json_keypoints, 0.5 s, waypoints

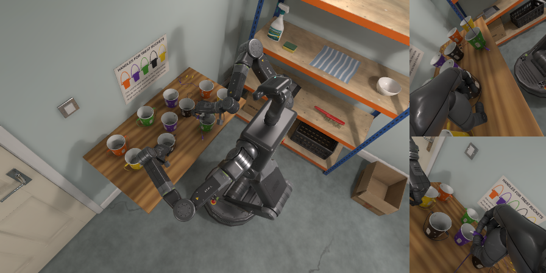R 345 116 1115, 29 10 -95, 89 33 31, 0, tips 18 36 106, 19 54 108, 6 45 62, -10 43 56, -22 42 51. L 369 360 963, -5 -1 -100, -17 99 0, 12, tips 17 -28 106, 17 -66 108, 7 -43 74, -10 -40 66, -21 -39 60. Base. Camera -79 730 2143, 26 -45 -85, -80 -60 7
{"right": {"points": [309.8, 103.3, 1229.1, 336.1, 112.5, 1112.0, 353.9, 119.2, 1118.2], "thumb": [17.8, 35.7, 106.5], "index": [19.2, 53.8, 108.0], "middle": [6.5, 45.1, 62.4], "ring": [-9.9, 43.1, 56.0], "little": [-22.1, 41.7, 51.0]}, "left": {"points": [375.6, 361.2, 1082.5, 366.6, 375.5, 962.6, 372.0, 344.4, 962.7], "thumb": [17.2, -28.2, 106.2], "index": [17.3, -66.0, 108.1], "middle": [6.5, -43.4, 74.1], "ring": [-9.7, -39.7, 65.9], "little": [-21.5, -38.6, 59.8]}, "base": [0.0, 0.0, 0.000]}

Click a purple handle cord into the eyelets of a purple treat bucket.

{"right": {"points": [309.7, 103.3, 1229.1, 336.0, 112.5, 1111.9, 354.0, 119.2, 1118.2], "thumb": [18.4, 47.7, 101.3], "index": [22.2, 39.0, 96.0], "middle": [6.5, 45.1, 62.3], "ring": [-10.0, 43.3, 55.8], "little": [-21.7, 41.8, 51.0]}, "left": {"points": [375.6, 361.2, 1082.5, 366.4, 375.5, 962.7, 371.8, 344.5, 962.7], "index": [17.4, -66.5, 108.0], "middle": [6.5, -43.8, 73.9], "ring": [-9.7, -39.9, 65.8], "little": [-21.3, -38.6, 59.8]}, "base": [0.1, -0.1, 0.000]}
